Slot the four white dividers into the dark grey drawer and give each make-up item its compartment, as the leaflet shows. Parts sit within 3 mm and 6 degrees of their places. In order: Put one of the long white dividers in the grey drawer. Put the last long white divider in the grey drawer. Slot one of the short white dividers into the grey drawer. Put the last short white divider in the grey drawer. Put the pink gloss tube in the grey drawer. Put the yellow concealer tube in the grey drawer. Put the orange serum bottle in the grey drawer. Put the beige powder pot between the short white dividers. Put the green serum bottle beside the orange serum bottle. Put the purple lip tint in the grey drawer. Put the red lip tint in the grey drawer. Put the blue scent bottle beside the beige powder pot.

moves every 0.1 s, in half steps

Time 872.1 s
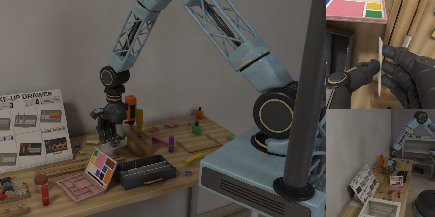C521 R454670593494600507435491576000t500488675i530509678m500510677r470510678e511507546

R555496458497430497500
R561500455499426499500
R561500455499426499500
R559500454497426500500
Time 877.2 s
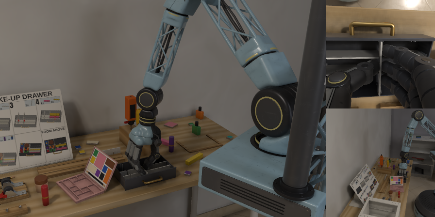C521 R485685570492600495412490454000t500488675i530509678m500510677r470510678e530507566

R500510500
R500508500
hold
hold
hold
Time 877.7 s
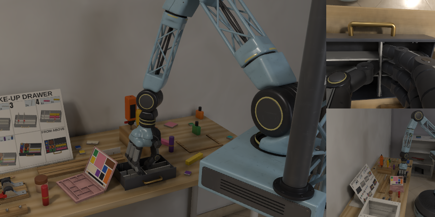C521 R485686570492600495412490454000t500488675i530509678m500510677r470510678e528508566

R501482501
R500464500
R501456499
R500458500
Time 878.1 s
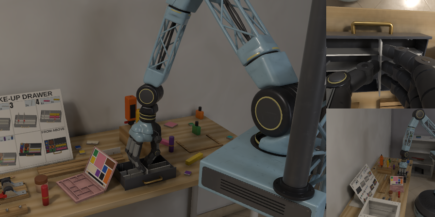C521 R485680569492600495412490454000t500488675i530509678m500510677r470510678e533504564

R500460500
R500464500
R500484500
R500502500
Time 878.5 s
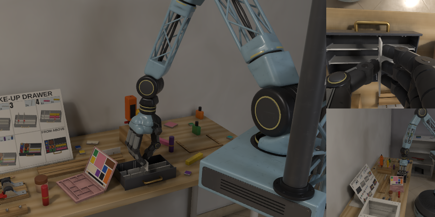C521 R485674570491600495412490454000t500488675i530509678m500510677r470510678e538500562

R500508500500500500500
hold
hold
hold
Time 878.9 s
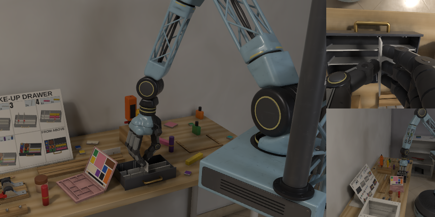C521 R485675569492600495412490454000t500488675i530509678m500510677r470510678e537500562

R494502503495498487500
R492502503491498478500
R490504502492500482500
R497504500497500492500
